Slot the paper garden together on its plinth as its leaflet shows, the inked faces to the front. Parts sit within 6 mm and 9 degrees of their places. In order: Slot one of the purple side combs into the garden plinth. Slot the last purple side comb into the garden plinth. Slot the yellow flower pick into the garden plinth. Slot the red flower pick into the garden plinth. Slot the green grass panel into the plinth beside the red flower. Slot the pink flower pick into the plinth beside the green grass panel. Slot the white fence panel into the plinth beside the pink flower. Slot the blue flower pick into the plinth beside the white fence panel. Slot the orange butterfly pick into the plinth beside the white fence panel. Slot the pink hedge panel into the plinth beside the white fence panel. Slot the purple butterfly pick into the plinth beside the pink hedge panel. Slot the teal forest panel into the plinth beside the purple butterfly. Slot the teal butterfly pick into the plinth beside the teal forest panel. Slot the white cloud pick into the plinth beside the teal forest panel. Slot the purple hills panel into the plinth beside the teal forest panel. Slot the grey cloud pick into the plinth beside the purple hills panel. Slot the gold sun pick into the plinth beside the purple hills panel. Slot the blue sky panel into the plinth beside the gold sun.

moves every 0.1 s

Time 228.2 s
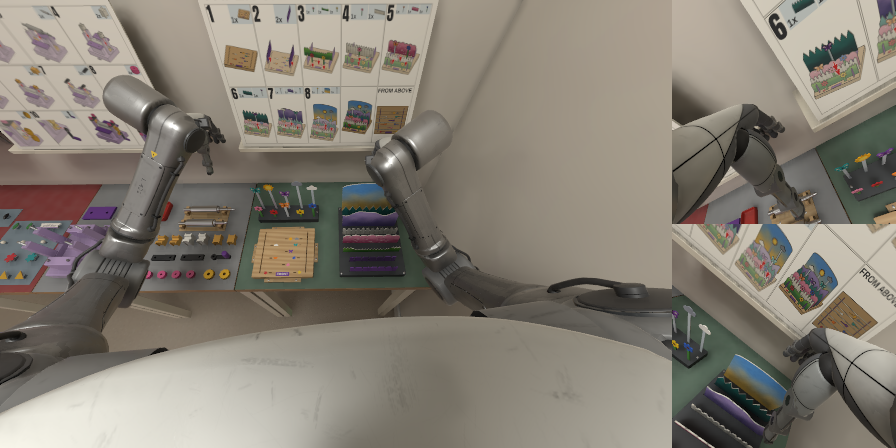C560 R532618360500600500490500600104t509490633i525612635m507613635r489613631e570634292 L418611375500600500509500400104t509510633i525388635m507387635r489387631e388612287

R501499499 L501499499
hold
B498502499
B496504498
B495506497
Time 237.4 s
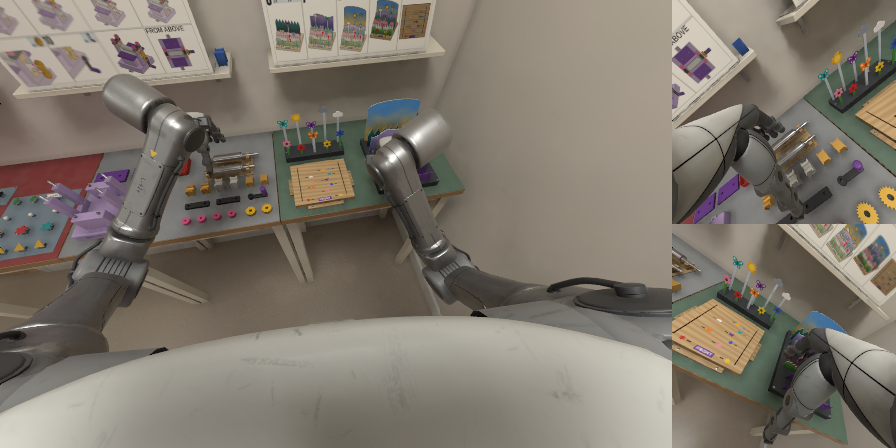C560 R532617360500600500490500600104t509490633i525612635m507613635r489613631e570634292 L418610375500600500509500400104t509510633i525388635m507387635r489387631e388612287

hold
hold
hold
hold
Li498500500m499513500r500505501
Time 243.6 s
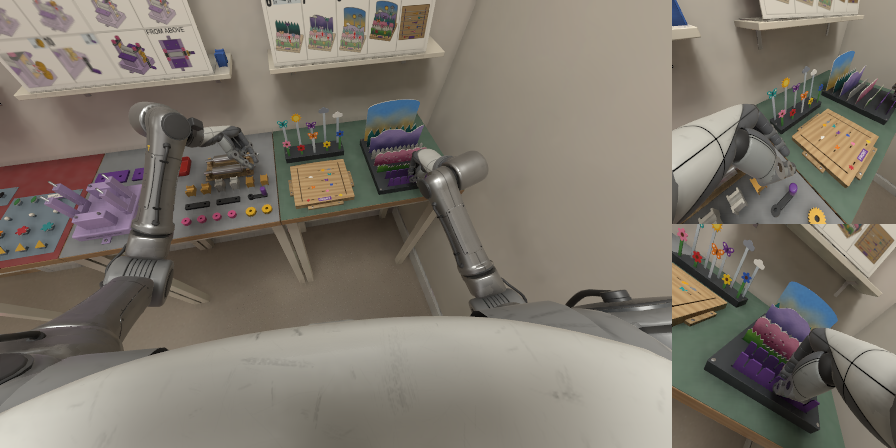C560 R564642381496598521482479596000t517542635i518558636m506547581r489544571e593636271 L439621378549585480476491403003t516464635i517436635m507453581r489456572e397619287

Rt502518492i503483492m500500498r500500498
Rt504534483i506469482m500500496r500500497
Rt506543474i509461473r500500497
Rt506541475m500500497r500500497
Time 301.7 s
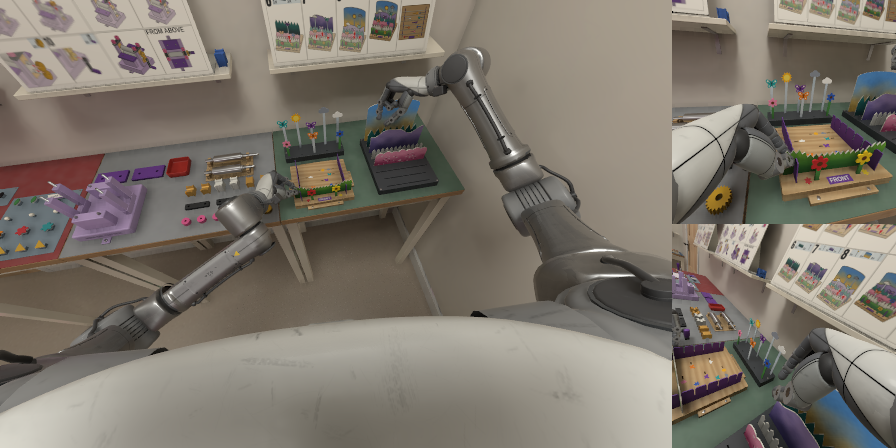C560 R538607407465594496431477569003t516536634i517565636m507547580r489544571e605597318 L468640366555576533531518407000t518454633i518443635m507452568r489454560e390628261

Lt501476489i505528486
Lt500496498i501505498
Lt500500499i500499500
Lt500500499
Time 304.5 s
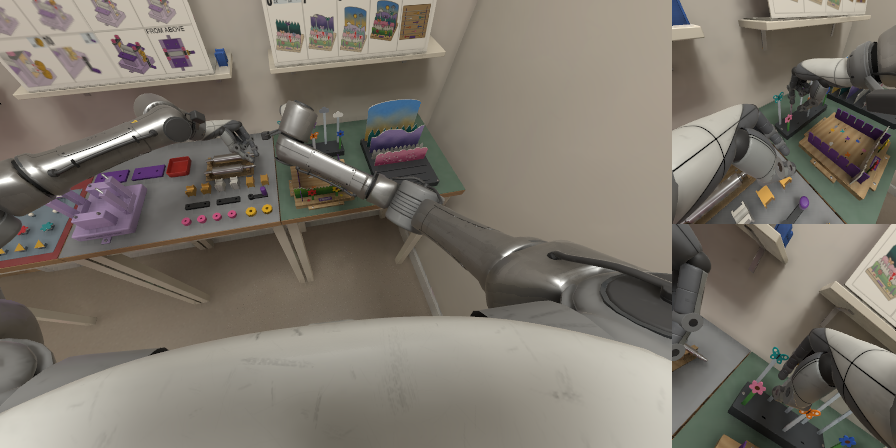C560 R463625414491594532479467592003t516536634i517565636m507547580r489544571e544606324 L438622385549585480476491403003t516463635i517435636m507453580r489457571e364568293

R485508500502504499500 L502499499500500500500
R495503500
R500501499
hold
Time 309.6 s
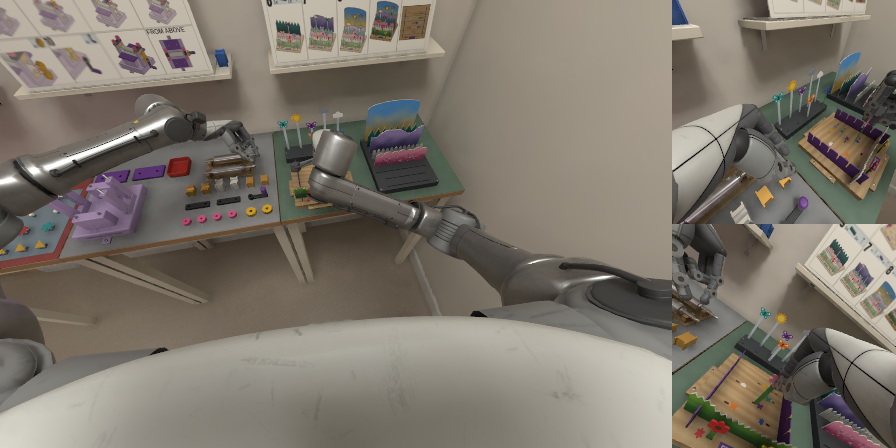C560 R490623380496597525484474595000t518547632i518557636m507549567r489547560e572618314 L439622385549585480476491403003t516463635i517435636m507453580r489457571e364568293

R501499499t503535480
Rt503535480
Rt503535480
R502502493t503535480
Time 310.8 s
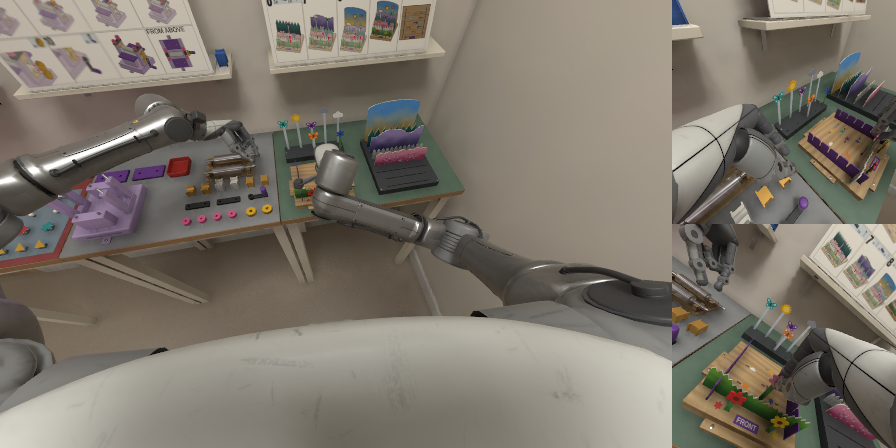C560 R492629373497597525485475596000t518547632i518557636m507549567r489547560e574622309 L439622385549585480476491403003t516463635i517435636m507453580r489457571e364568293

Rt502535480
Rt502535480
Rt502534480
Rt502534480
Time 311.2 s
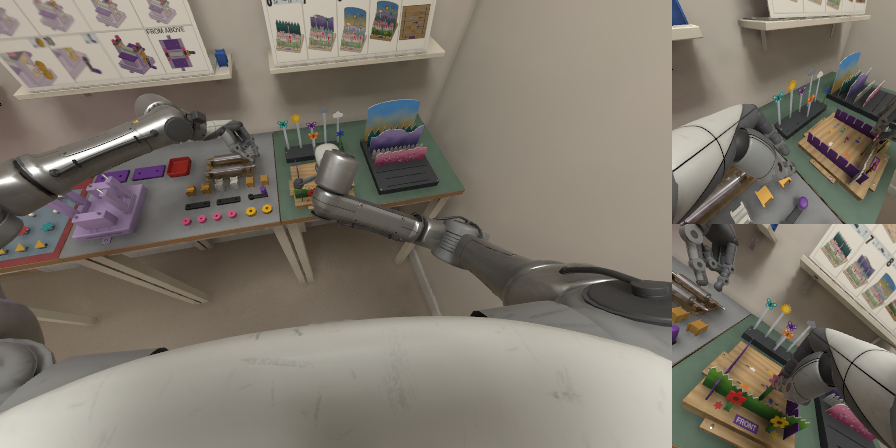C560 R492629373497597525485475596000t518547632i518557636m507549567r489547560e574622309 L439622385549585480476491403003t516463635i517435636m507453580r489457571e364568293

Rt502534480
R501500499t502534480
R501502499t502534480
R501504499t502534480
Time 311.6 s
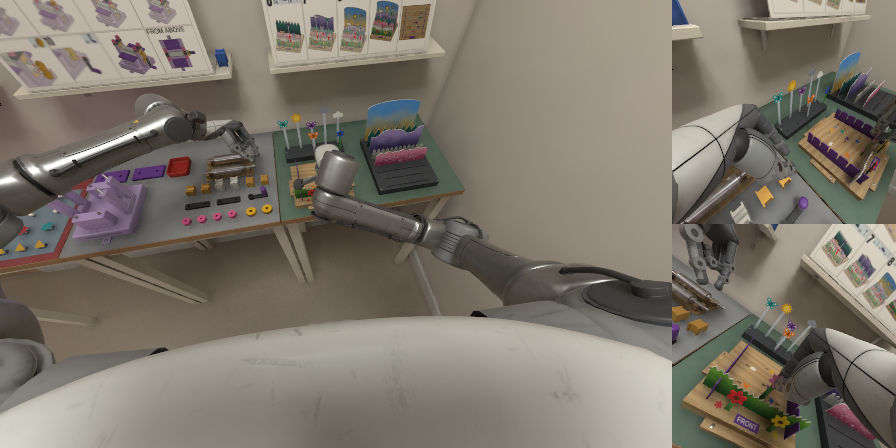C560 R492630373497597525485475596000t518547632i518557636m507549567r489547560e574622309 L439622385549585480476491403003t516463635i517435636m507453580r489457571e364568293

R501505499t502534480i510453467
R501504499t502534481
Rt502534481
Rt502534481
Rt502533481
Rt502533481
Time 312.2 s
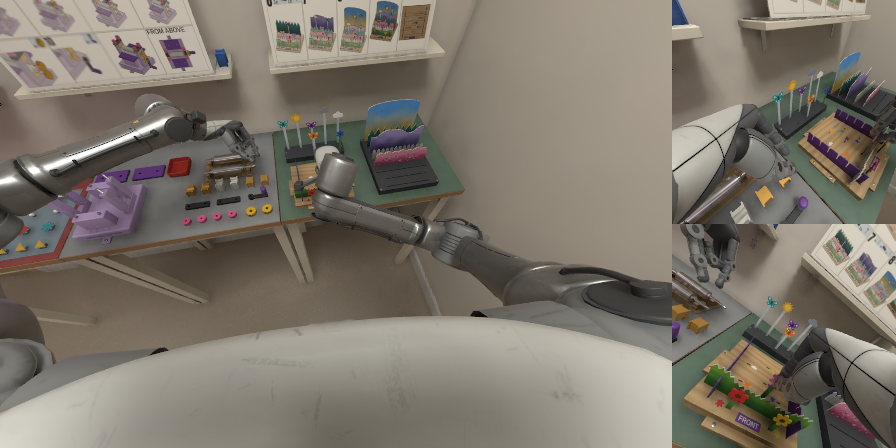C560 R492631373497597525485475595000t518547632i518558636m507549567r489547560e575623308 L439622385549585480476491403003t516463635i517435636m507453580r489457571e364568293

R501499499t501533482i510452467
R501495499t501533482
R501493499t501533481
Rt501533481
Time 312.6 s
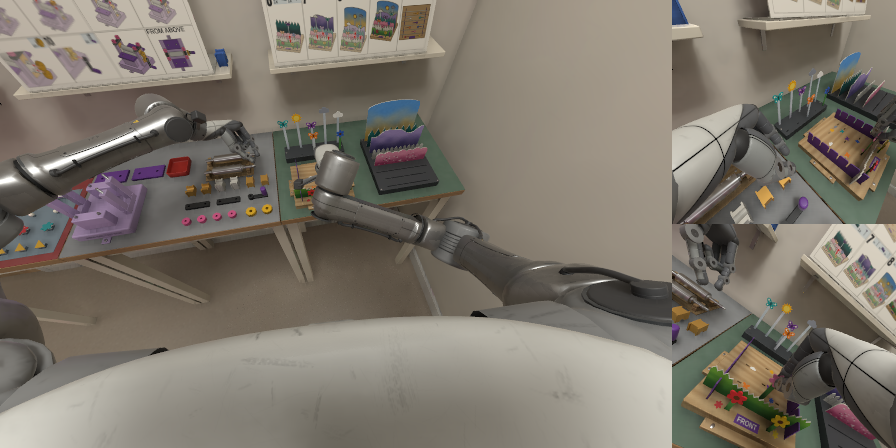C560 R492630373497597525485475596000t518547632i518558636m507549567r489547560e574622309 L439622385549585480476491403003t516463635i517435636m507453580r489457571e364568293

Rt501533481
Rt501533481
Rt501533481i510452466
Rt501533481
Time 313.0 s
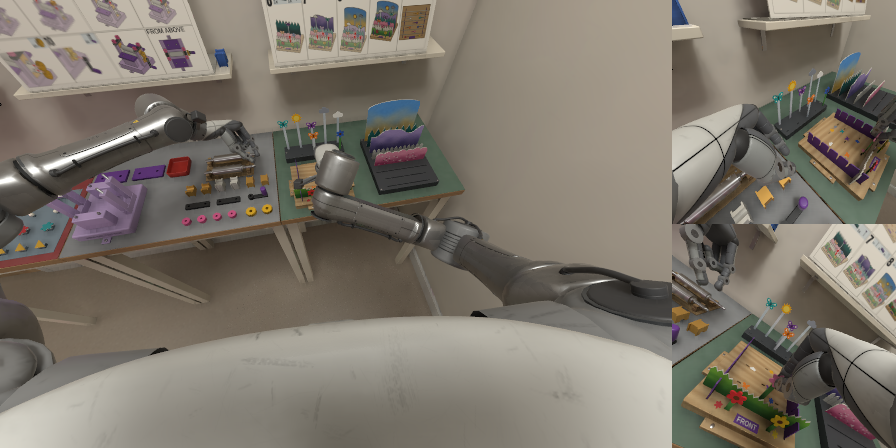C560 R492629373497597525485475596000t518547632i518558636m507549567r489547560e574622309 L439622385549585480476491403003t516463635i517435636m507453580r489457571e364568293

Rt501533482
Rt501533482
Rt501533482
Rt501533481
R501500500t501533481
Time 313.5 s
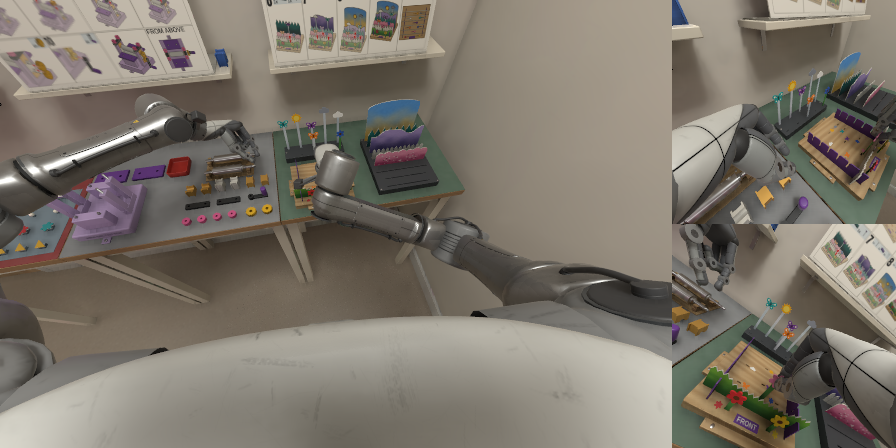C560 R492629373497597525485475596000t518547632i518557636m507549567r489547560e574622309 L439622385549585480476491403003t516463635i517435636m507453580r489457571e364568293

R501501500t501533481
R501503500t501533481
R501505500t501533481
R501504500t501533482
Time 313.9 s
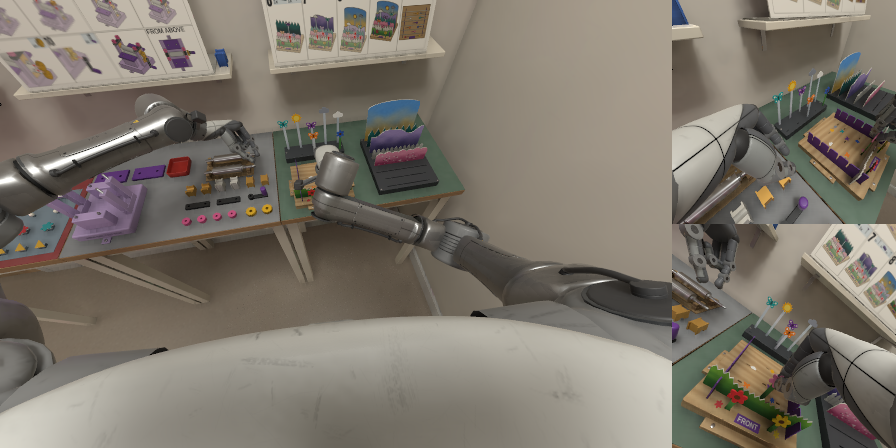C560 R492631373497597525485475596000t518547632i518557636m507549567r489547560e574623308 L439622385549585480476491403003t516463635i517435636m507453580r489457571e364568293

R501502499t501533482
Rt500533482i510451466
Rt500533482
Rt500532482
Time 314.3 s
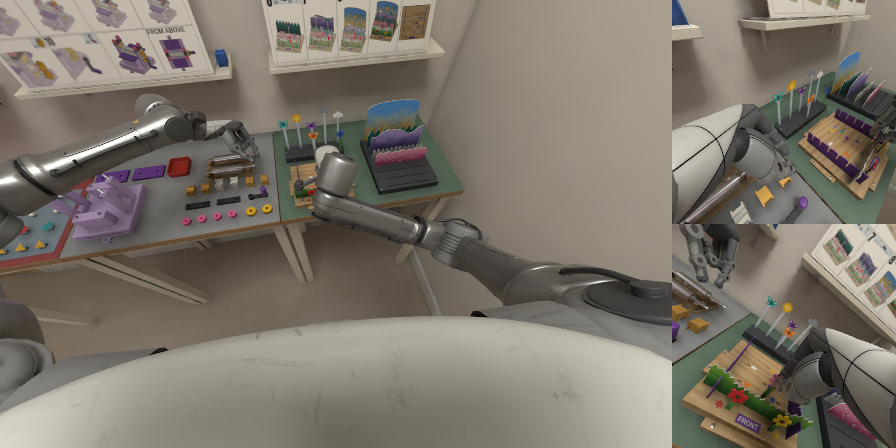C560 R492631373497597525485475596000t518547632i518558636m507549567r489547560e574623308 L439622385549585480476491403003t516463635i517435636m507453580r489457571e364568293

R501499500t500532482
R501493499t500532482
R501491499t500532482
R501494499t500532482
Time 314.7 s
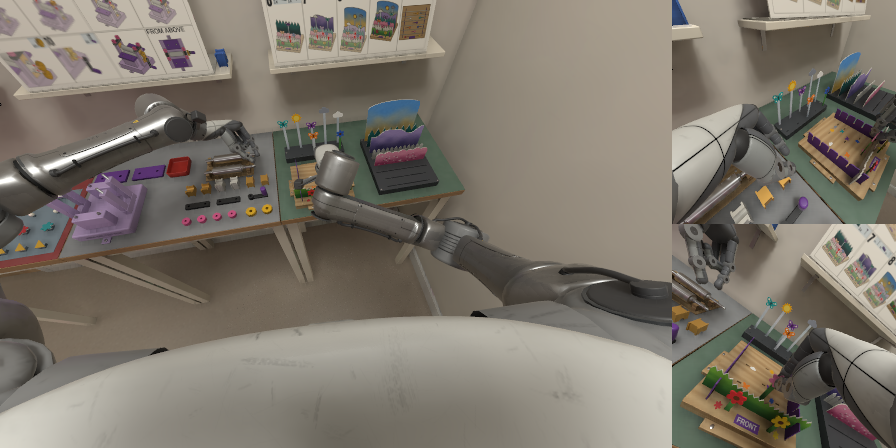C560 R492630373497597525485475596000t518547632i518558636m507549567r489547560e574622309 L439622385549585480476491403003t516463635i517435636m507453580r489457571e364568293

Rt500532482i511451465
Rt500532482
Rt500532483
Rt500532483
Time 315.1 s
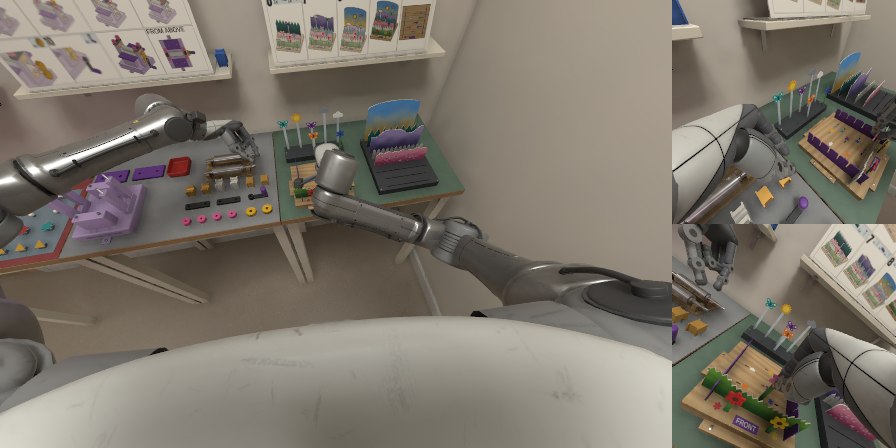C560 R492629373497597525485475596000t518547632i518558636m507549567r489547560e574622309 L439622385549585480476491403003t516463635i517435636m507453580r489457571e364568293

Rt500532483
Rt500532482
Rt500533482
Rt500533482
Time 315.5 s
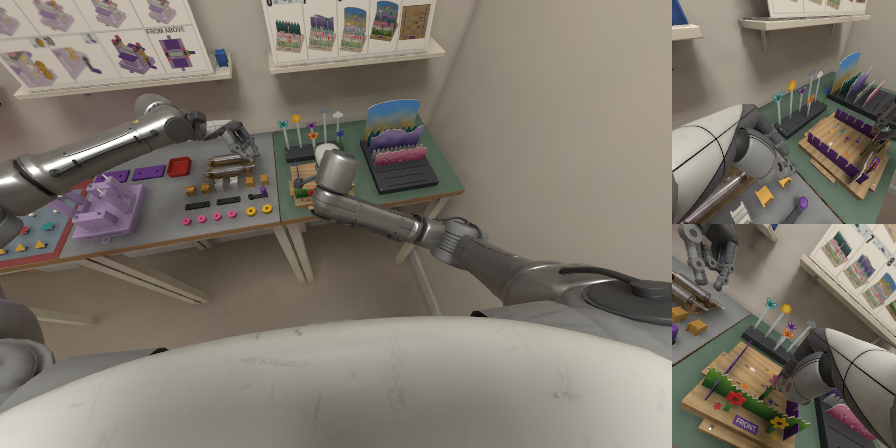C560 R492629373497597525485475596000t518547633i518557636m507549567r489547560e574622309 L439622385549585480476491403003t516463635i517435636m507453580r489457571e364568293

Rt500533482
R501501499t500532482i511451465
R501503500t500532482
R501505500t500532483
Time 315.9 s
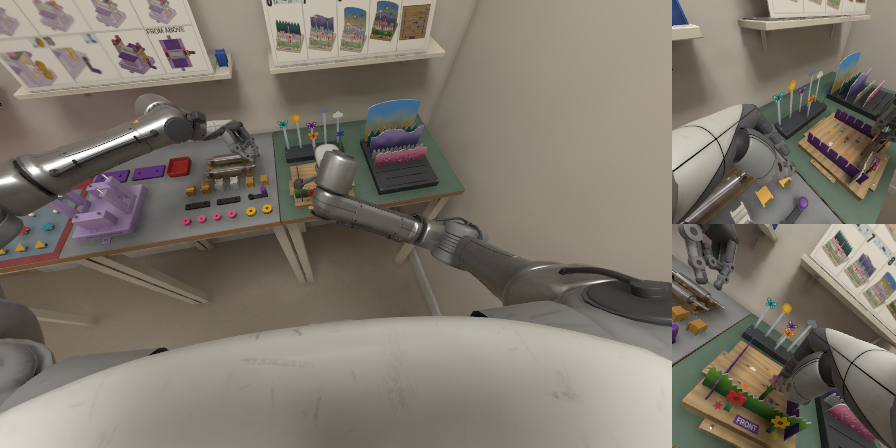C560 R492630373497597525485475596000t518547633i518557636m507549567r489547560e574622308 L439622385549585480476491403003t516463635i517435636m507453580r489457571e364568293

R501505499t500532483
Rt499532483
Rt499532483
Rt499532482
Rt499532482
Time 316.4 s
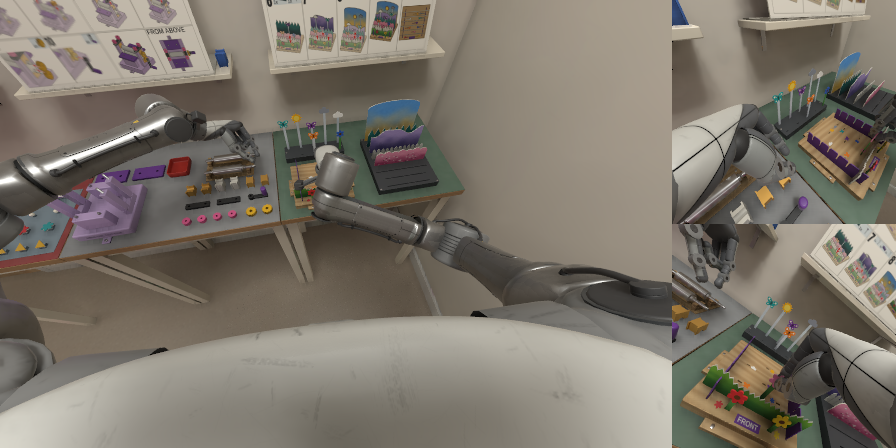C560 R492631374497597525485474595000t518547632i518557636m507549567r489547560e574623308 L439622385549585480476491403003t516463635i517435636m507453580r489457571e364568293

R501501499t499532483i511450464
R501497499t499531483
R501494499t499531483
R501494500t499532483e501496505
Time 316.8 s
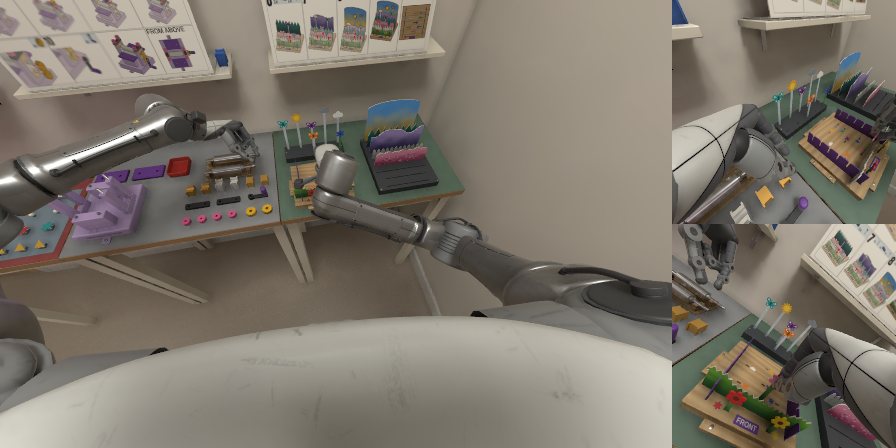C560 R492630373497597525485475596000t518547632i518557636m507549567r489547560e574623308 L439622385549585480476491403003t516463635i517435636m507453580r489457571e364568293

Rt499532483
Rt499532483
Rt499532483
Rt499532483
Rt499532483
Rt499532483
Rt499532483
Rt498532483
Rt498532483
R501501499t498532483
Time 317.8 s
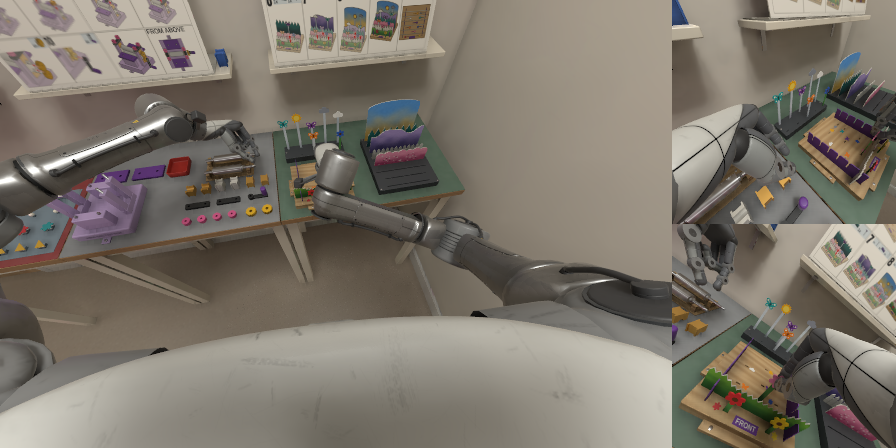C560 R492629374497597525485475596000t518547633i518557636m507549567r489547560e574622309 L439622385549585480476491403003t516463635i517435636m507453580r489457571e364568293

R501503499t498531483
R501505498t498531483
R501505499t498531483
Rt498531483
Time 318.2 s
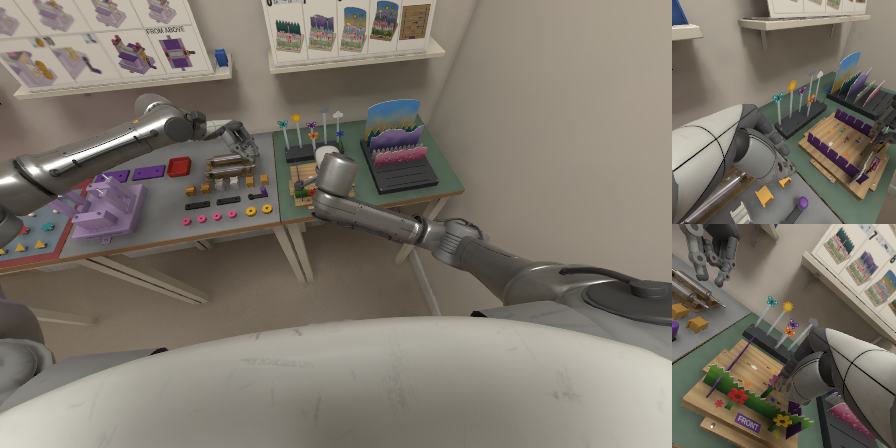C560 R492632374497597525485475596000t518547633i518557636m507549567r489547560e575623308 L439622385549585480476491403003t516463635i517435636m507453580r489457571e364568293

Rt498531483i511450463
Rt498531483
Rt498531483
R501500499t498532483
R501503499t498532483
R501506499t498532483
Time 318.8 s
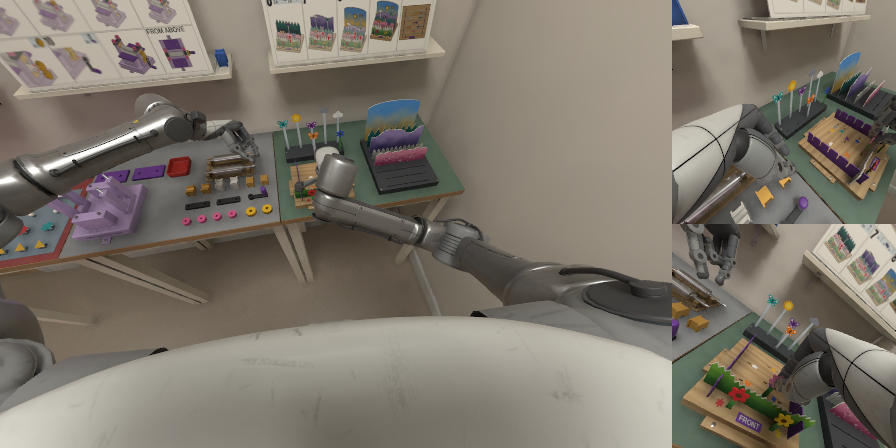C560 R492633374497597525485475596000t518547633i518557636m507549567r489547560e575623308 L439622385549585480476491403003t516463635i517435636m507453580r489457571e364568293

Rt498531483
Rt498531483
Rt498532483
Rt498532483
Rt498523489i507462478
Rt499507498i502488496
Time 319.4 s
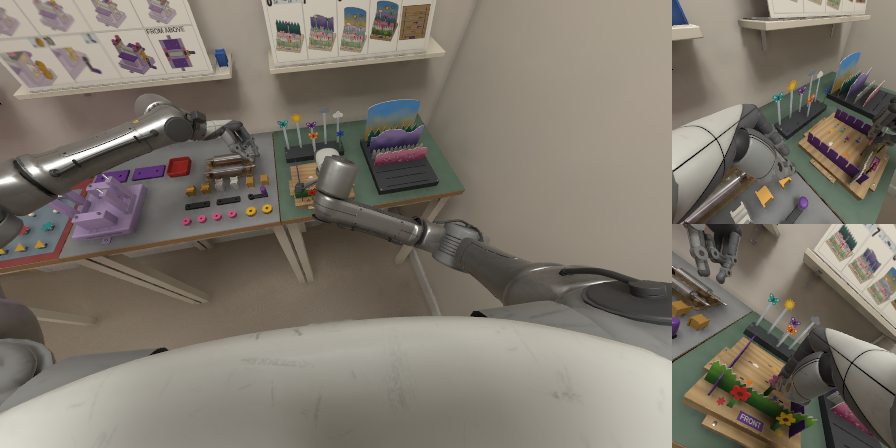C560 R492634374497597525485475596000t518546633i518557636m507549567r489547560e575623307 L439622385549585480476491403003t516463635i517435636m507453580r489457571e364568293

Rt500499500i500501500
hold
Rt500500499i500501499
hold
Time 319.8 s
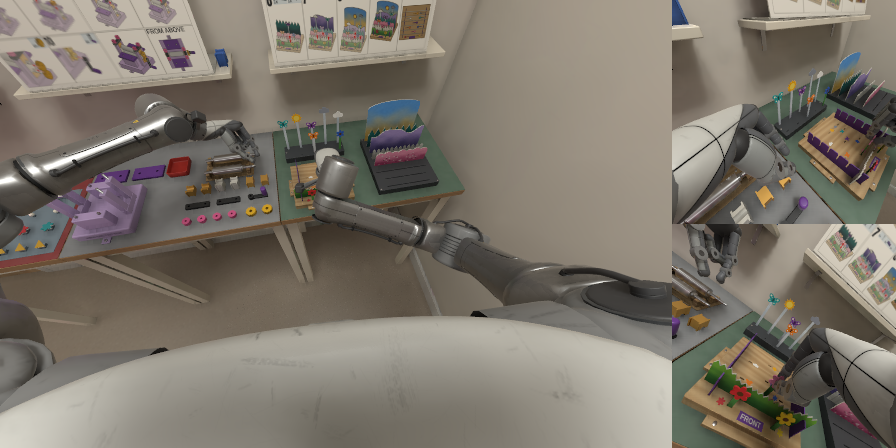C560 R492634374497597525485475596000t518544633i518560636m507549567r489547560e575623307 L439622385549585480476491403003t516463635i517435636m507453580r489457571e364568293

Rt500497500i500502500
Rt499493501i499506500m500500502r500498504
Rt498491501i498506499m500498508r500499505
Rt499495501i499504499m500499505r500499506
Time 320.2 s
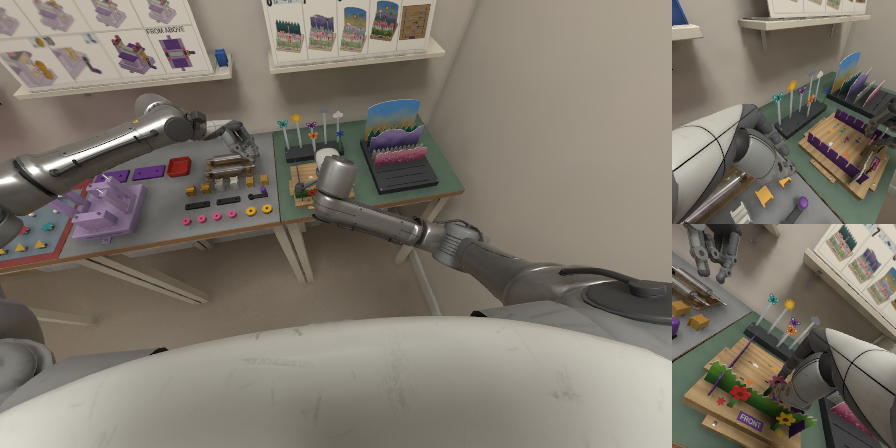C560 R492634374497597525485475596002t517538633i517564635m507548571r489546564e575623307 L439622385549585480476491403003t516463635i517435636m507453580r489457571e364568293

R501497499i500501500m500499507r500499506 L503499499
R501490499m500500506 L512500502500498500500
R504482499500499501500r500498504 L523501505501496499500
R514476499499495502500 L536502508503494499500
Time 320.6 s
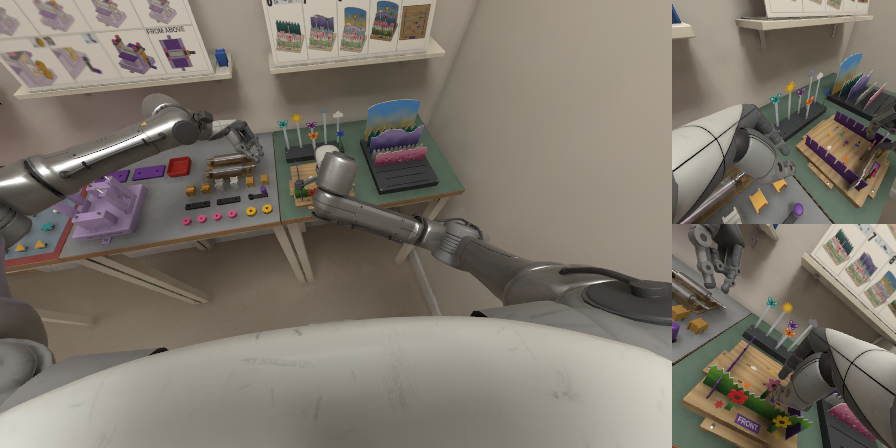C560 R492630373496597525484475595004t516536634i517565635m507547579r489544570e575622308 L443623387551584482478492403003t516463635i517435636m507453580r489457571e366570295

R526474502498491503500m500500501e532486506 L545503509503493499500
R537476510497488504500e546480505 L551503510503492498500
R543478519497485505500 L552503511504491498500
R541481527496483506500 L552504511504491498500
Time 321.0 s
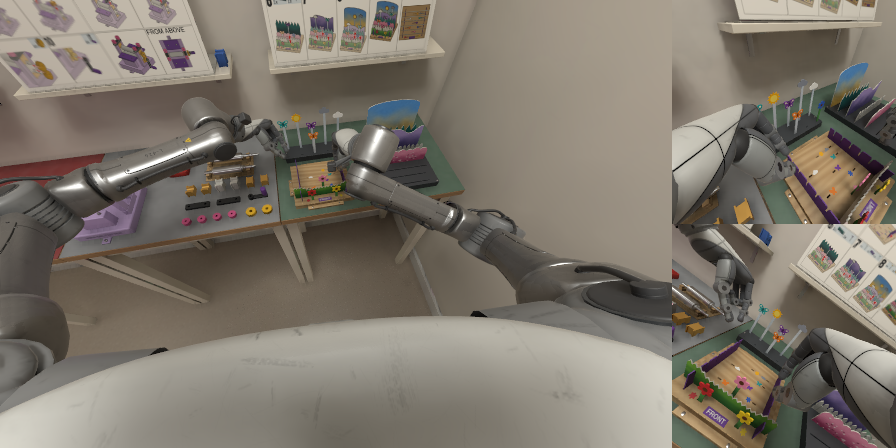C560 R505620377487597520469477592004t516536634i517565635m507547580r489543571e592615310 L463624392554584491489496401003t516463635i517435636m507453580r489457571e376580302

R538482533496483506500 L551504511504491498500
R536484537497484506500 L550505512504491498500
R535486540497485506500 L551505511504490498500e545529516
R534486540497485506500 L551504511504490498500
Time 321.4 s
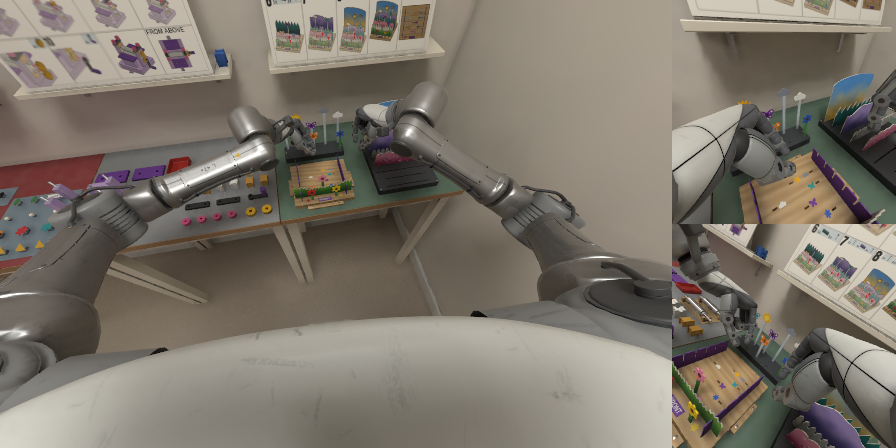C560 R520614392476597510449479583004t516536634i517565635m507547580r489543571e609600312 L485626397557582502502501400003t516463635i517435636m507453580r489457571e392594308

R533486540497485506500 L551503511504491498500
R532486539497486505500 L551504511504491498500
R528487535497488505500 L550504511504491498500
R521489526498491504500 L550504511504491499500e556514509
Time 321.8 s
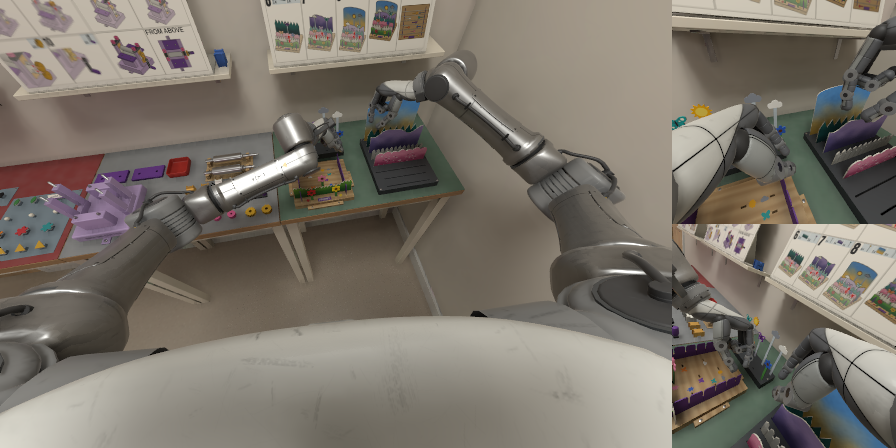C560 R533609408468595499434478572004t516536634i517565635m507547580r489543571e613585319 L507628403558580513515505401003t516463635i517435636m507453580r489457571e414603313

R513492516499494503500 L548505511504491499500e556509507
R506495507500497501500 L545509509503493498500e553508504
L539514507503495499500e547506501
L527515505502497500500
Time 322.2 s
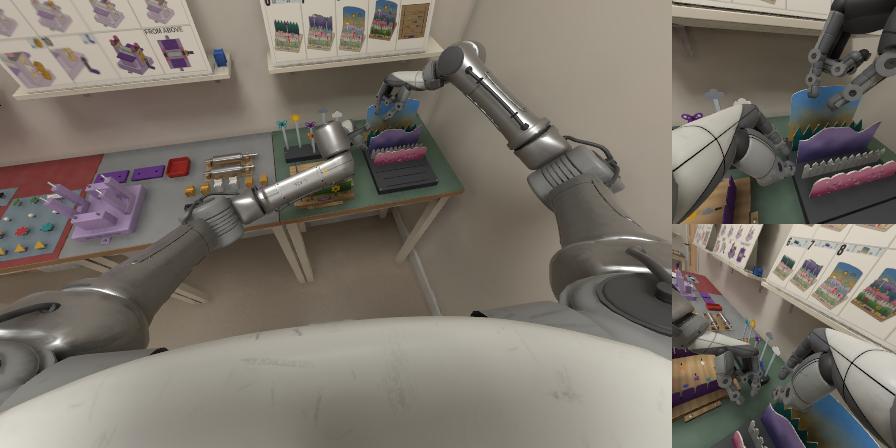C560 R537607413465594496430477568004t516536634i517565635m507547580r489543571e611582322 L526632407558579522525509403003t516463635i517435635m507453580r489457571e435606314

L516512502
L506507500
hold
hold
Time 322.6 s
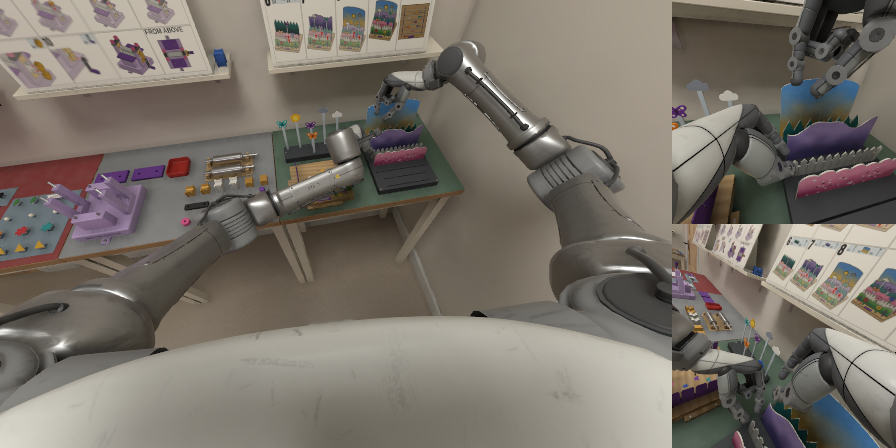C560 R537607413466594496430477568004t516536634i517565635m507547580r489543571e611582322 L531636408557579523526509404003t516463635i517435635m507453580r489457571e441607314

hold
hold
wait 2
R497498498 L497498499
hold
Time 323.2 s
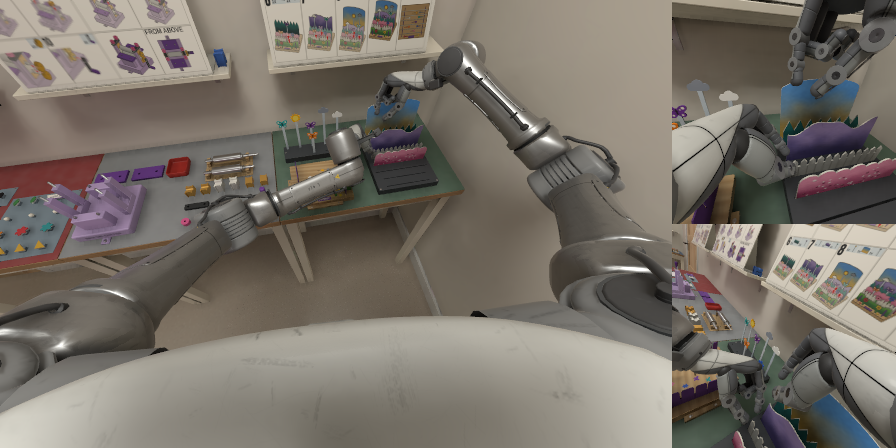C560 R536607413465594496430477568004t516536634i517565635m507547580r489543571e611582322 L531636408557579523526509404003t516463635i517435635m507453580r489457571e441607314

L498499499
hold
R499499499
L500499499
L503504500
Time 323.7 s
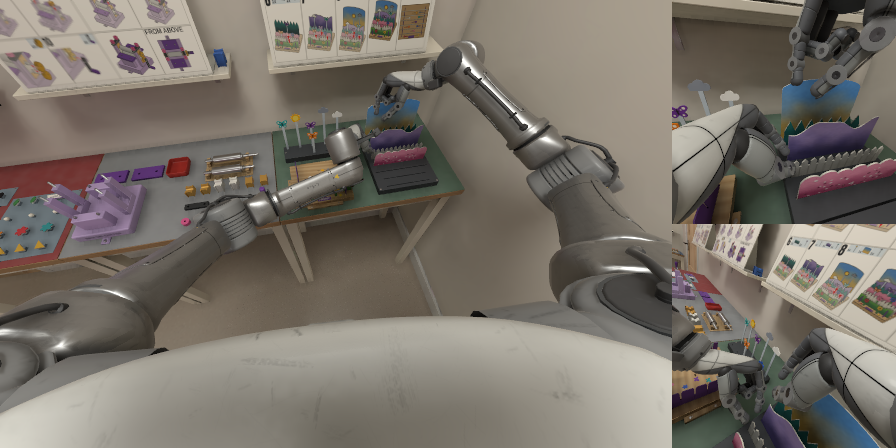C560 R536607413466594496430477568004t516536634i517565635m507547580r489543571e611582322 L530636409557579523526509404003t516463635i517435635m507453580r489457571e441607314

L506508500
L508510500
L508509500
L504505499
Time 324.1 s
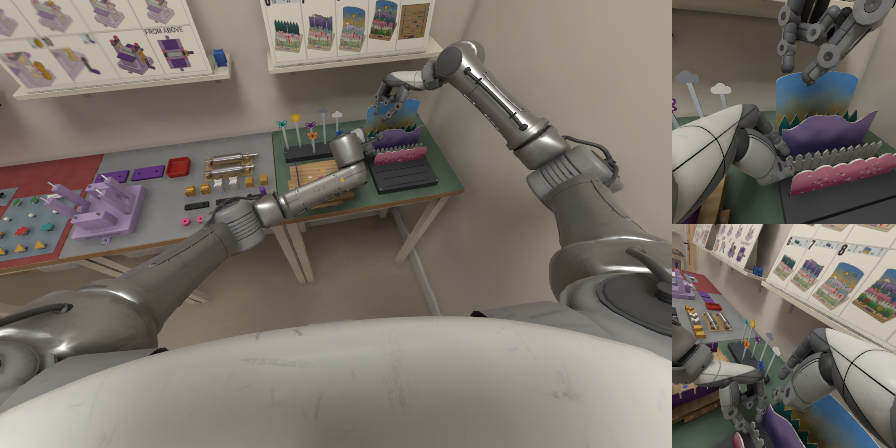C560 R536607413466594496430477568004t516536634i517565635m507547580r489543571e611582322 L534640409557579523526509404003t516463635i517435635m507453580r489457571e445608313

L500501499
hold
hold
Lt501498500i500502500
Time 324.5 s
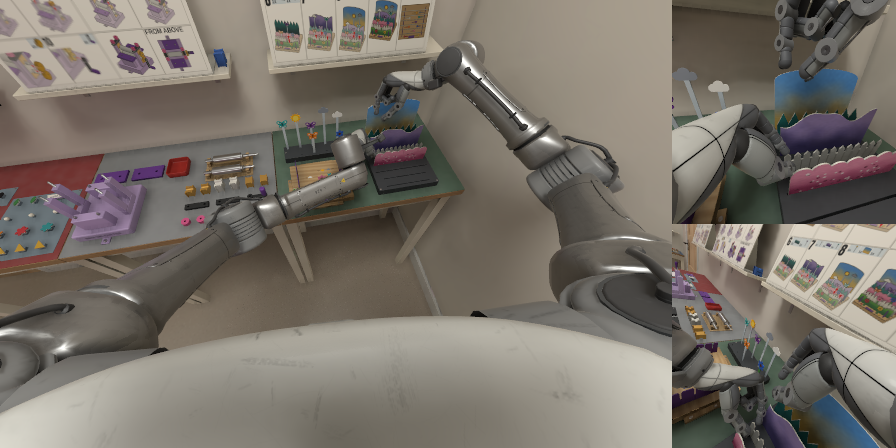C560 R536607413466594496430477568004t516536634i517565635m507547580r489543571e611582322 L534641409557579523526509404003t516463635i517435635m507453580r489457571e446608313

Lt501494500i500505500
hold
Lt501495500i500505500
Lt501495500i501505500
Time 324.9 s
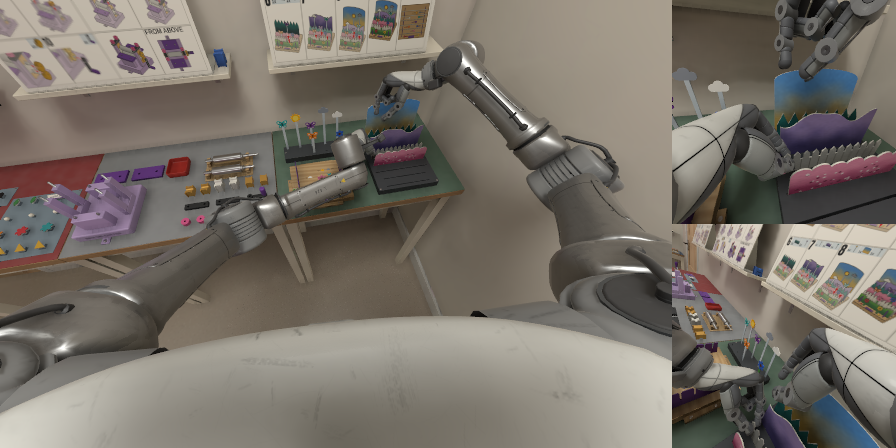C560 R536607413466594496430477568004t516536634i517565635m507547580r489543571e611582322 L534641409557579523526509404000t517458635i517440636m507453580r489457571e446608313

Li501505500
Lt502484494i503516494m500500498r500500499
Lt504469484i506531483m500500496r500500497
Lt506457473i509541471
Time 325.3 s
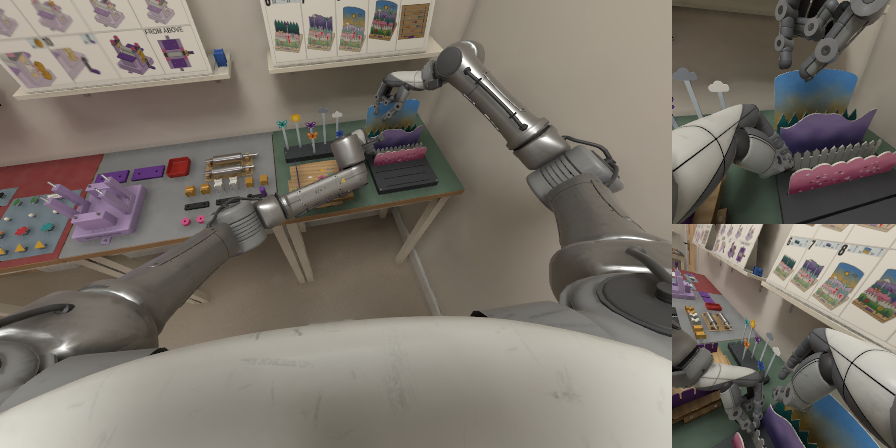C560 R536607413466594496430477568004t516536634i517565635m507547580r489543571e611582322 L534641409557579523526509404000t518455634i518443636m507453578r489457570e446608313

Lt506459474i509540472m500500497r500500497
Lt506458474i509541472m500500497r500500497
Lt505459475m500500497r500500497
L499497499t505460475m500500497r500500497
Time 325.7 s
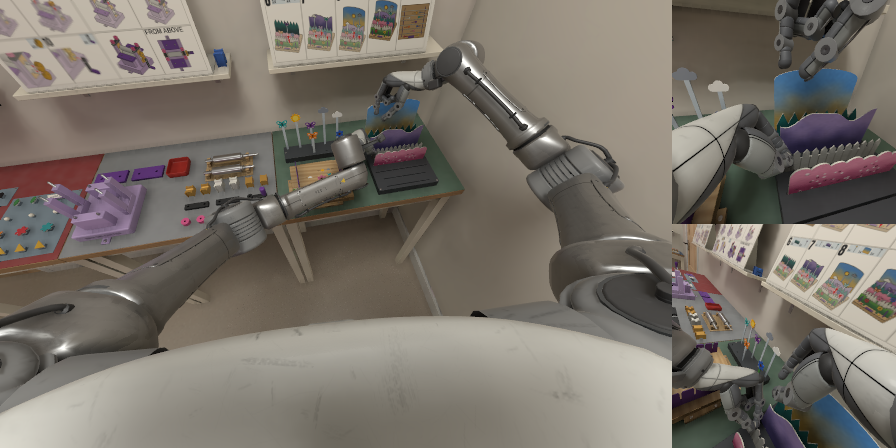C560 R536607413466594496430477568004t516536634i517565635m507547580r489543571e611582322 L534641409557579523526509404000t518453634i518442635m507453574r489457566e446608313

L499494499t505460475m500500497r500499497
L499489499t505460475m500500497r500499497
L498484499t505460476m500500497r500499497
L498480499t505460476m500500497r500499498e497491507
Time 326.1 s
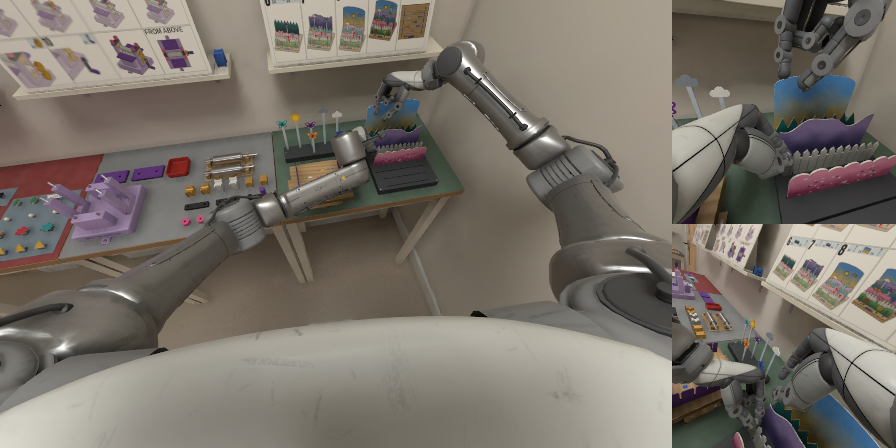C560 R536607413465594496430477568004t516536634i517565635m507547580r489543571e611582322 L534637409557579523526510404000t518453633i518442635m507453570r489456562e445607314

L498471498500500499500t505460476m500499498e495488509
L496463497t505460476m500499498r500498499e492487510
L485462491500500500500t505460476m500499499e482491507
L473465485t505460476e471496503
